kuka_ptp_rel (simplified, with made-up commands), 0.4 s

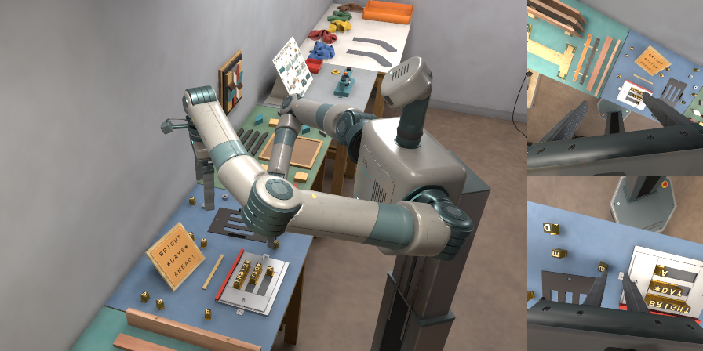R joints 17 75 -64 135 -136 71 93, 286 -376 66, 0 1 -100, 48 88 1, 36. L joints 107 1 -80 78 105 -103 80, 569 -103 544, 0 0 -100, 0 -100 0, 128. Torso joints 935. Base. Camera 729 989 1359, -23 -79 -57, -96 26 3

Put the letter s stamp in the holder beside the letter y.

R: PTP_REL {A1 -3.63, A2 2.65, A3 0.73, A4 -0.68, A5 -1.51, A6 -3.74, A7 10.75}
L: PTP_REL {A1 -0.03, A2 0.02, A3 -0.01, A4 -0.05, A5 -0.02, A6 0.00, A7 -0.08}
